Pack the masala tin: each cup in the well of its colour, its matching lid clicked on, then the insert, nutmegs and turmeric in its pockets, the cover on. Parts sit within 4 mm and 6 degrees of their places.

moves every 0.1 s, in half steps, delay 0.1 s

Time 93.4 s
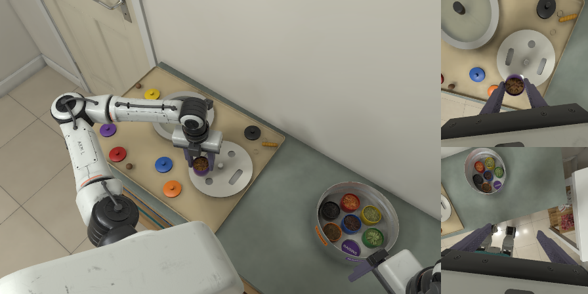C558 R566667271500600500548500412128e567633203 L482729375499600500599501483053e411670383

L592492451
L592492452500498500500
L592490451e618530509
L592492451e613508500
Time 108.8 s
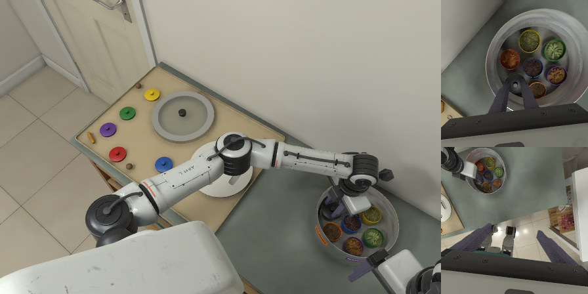C558 R566667271500600500548500412128e567633203 L575741349499600504535504406030e502675357

L498458499
L489432502
L475424504500502500500
L445444512501510498500
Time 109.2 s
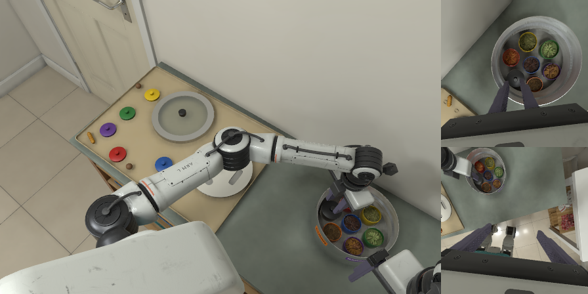C558 R566667271500600500548500412128e567633203 L572729349499600505534505406030e500669360

L416474514498518499500e428496576
L402500518497522501500e417502576
L398514518497520501500e414512567
L398520516497520501500
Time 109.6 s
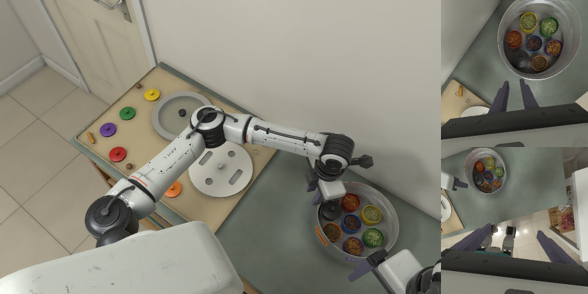C558 R566667271500600500548500412128e567634204 L552727352501600504520504402030e482670376

L398518516497520501500
L398522516499520502500
L398520516499520502500
L398520516497520501500
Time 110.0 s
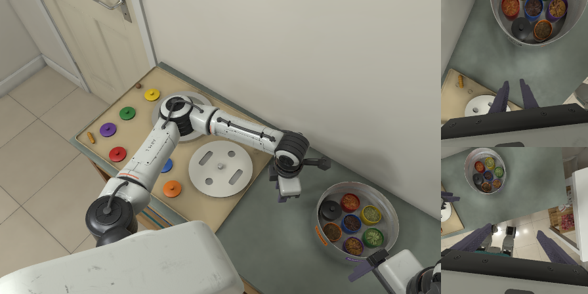C558 R566667271500600500548500412128e567633203 L528731356503600503503503400030e461673385

L398520518497520501500
L398520518497520501500
L398518516499520502500
L398518516499520502500
